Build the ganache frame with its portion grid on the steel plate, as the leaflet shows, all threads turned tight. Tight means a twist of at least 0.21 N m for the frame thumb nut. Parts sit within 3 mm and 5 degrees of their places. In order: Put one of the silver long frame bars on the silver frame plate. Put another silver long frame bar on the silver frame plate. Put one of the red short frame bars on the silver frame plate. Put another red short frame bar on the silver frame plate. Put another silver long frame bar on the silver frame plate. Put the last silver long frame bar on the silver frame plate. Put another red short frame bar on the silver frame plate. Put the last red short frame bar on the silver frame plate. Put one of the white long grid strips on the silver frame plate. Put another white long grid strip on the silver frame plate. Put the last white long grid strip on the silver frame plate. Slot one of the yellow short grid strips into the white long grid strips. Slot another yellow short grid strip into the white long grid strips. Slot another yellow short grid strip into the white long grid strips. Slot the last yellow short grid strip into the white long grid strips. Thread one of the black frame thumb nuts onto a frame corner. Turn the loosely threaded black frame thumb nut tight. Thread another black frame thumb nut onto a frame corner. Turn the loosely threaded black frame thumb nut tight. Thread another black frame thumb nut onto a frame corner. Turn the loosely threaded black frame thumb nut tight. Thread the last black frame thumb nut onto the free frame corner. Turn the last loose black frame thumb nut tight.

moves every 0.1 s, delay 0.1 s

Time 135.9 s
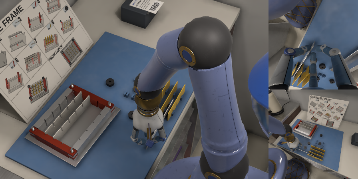C550 R504763416500600501412500548016t500483646i514508646m487508646e529631381

R505500511
R509500519
R513500524
R515500527
R514500527500500500500
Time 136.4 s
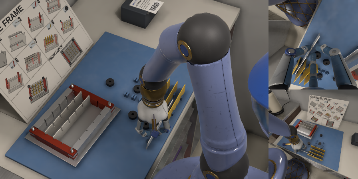C550 R510763426500600500412500548016t500483647i514508647m486508646e529632386

R511500521
R508500514
R504500507
R501500503
hold
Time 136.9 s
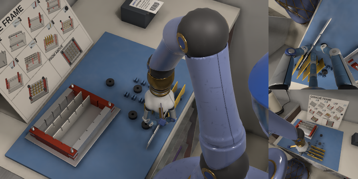C550 R513763433500600500412500547016t500483647i514508647m486508646e529633390

hold
R500500501
R500500502t500504500i498498500m501499501
R500500502t500506500i496497500m503498501
Rt500506500i495497500
Rt500506500i495497500m505497500
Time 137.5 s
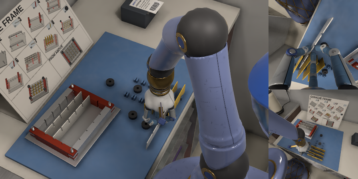C550 R513763434500600500412500547011t500488647i512507647m488507647e529633390

Rt500506500i495497500m505497500
Rt500501499i499500499m505497499
Rm506496499
Rt500506497i495496497m505496497
Rt500511496i490493495m507495495
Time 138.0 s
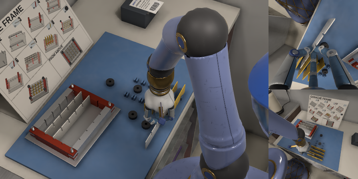C550 R513763434500600501412500547003t500489647i509506646m493505647e529633390

Rt500515494i486490492m511492492
R501499500t500514493m512491492
R500490500i488490492m512491491
R500479500
R500467500i489489492
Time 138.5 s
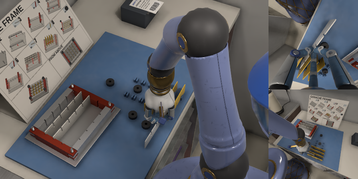C550 R514760434500600501412500548000t500492647i506505646m494505646e532631387

R496460500
R477466500
R457478499m511490492
R444490498499501500500
R441497498499502500500
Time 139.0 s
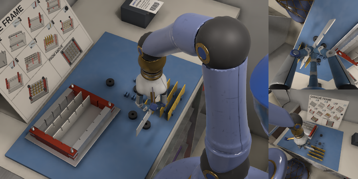C550 R501744433500600501412500548000t500492647i506505646m494505646e533630381

R440499498500503501500
R438500497500503501500
R439500497500503501500i490488492m510490492
R440501498
R445504498500502501500
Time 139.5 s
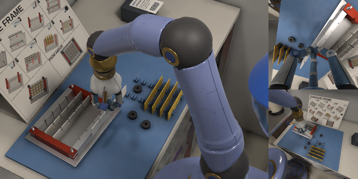C550 R469743432501600500415501552000t500492647i506505646m494505646e516636386

R453508498
R470514499
R486516499
R496511500
hold
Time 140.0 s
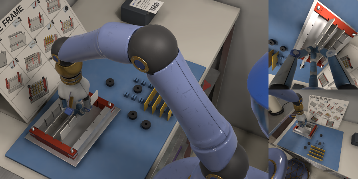C550 R453748432500600500415500553000t500492647i506505646m494505646e506642389

hold
hold
Ri491488493m509490493
R500500500
R499502500497500497500
R499504501495499495500
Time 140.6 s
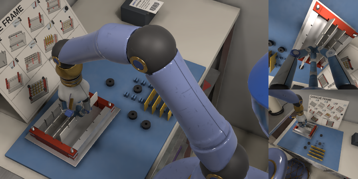C550 R452750432500600499415500553000t500492647i506504646m494504646e505643390

R499506501496499496500i487492491m513492491
R500505500
R500505500
R500505500e496502498
R500505500
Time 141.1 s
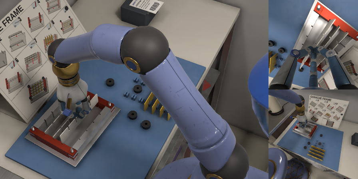C550 R452752432505600495415507552000t500492647i506505646m494505646e502646392

R500505500
R500505500
R500505500
R500504500
R500504500
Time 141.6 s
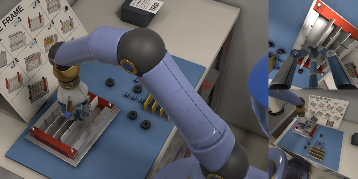C550 R452755432505600495415507552000t500492647i506505646m494505646e501647392

R500505500
R500505500
R500505500
R501505500
R501505500
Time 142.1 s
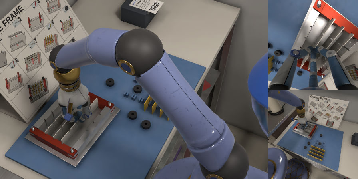C550 R452758432505600495415507552000t500492647i506505646m494505646e500648393

R500504500
R500503500
R500501500
hold
hold
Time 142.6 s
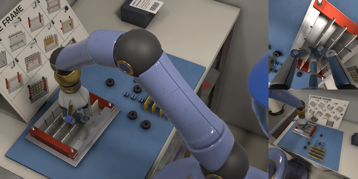C550 R452760432504600495415507552000t500492647i506505646m494505646e499648393

Rt500507497i493495496m507495496
Rt500501500i499499500m501499500
R500499500t500499500i501500500m499500500
Rt500499500i501501500m499501500
Rt500498499i502501499m498501499
Rt500498499i502501499m498501499
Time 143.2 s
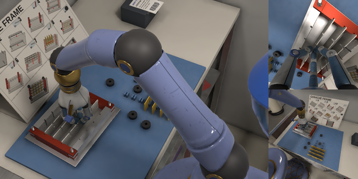C550 R452759432504600495415507552004t500490648i507506647m492506647e499648393

Rt500492499i507503500m493503500
Rt500493499i506502500m494502500
Rt500496500i505501501
hold
hold
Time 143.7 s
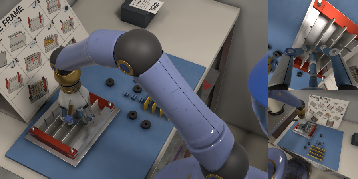C550 R452759432504600495415507552016t500483647i513508646m487508646e499648393

Ri501500500
R500498500
R500495500
R500489500m499500500
R500482500
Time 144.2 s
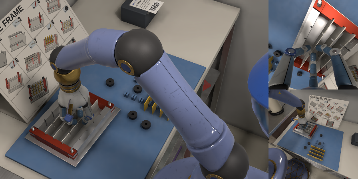C550 R452757432504600495415506552017t500483647i515508647m486509646e500647392

R509480502t500499499i501501500m498501500
R526486507
R543493512501499501500t500499500i501501500
R554498514
R560499515501499501500
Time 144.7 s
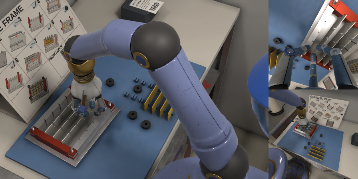C550 R468751436503600496414505552020t500482647i516509647m484509646e511640391

R561500516501498501500
R560500515
R560500515501498500500
R560500515501498500500
R561500516
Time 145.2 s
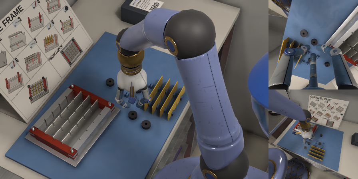C550 R500751444501600498413501549021t500482647i516509647m484509646e526634391

R558500516501499501500
R553501514
R543503511501499500500
R529508507
R516509504
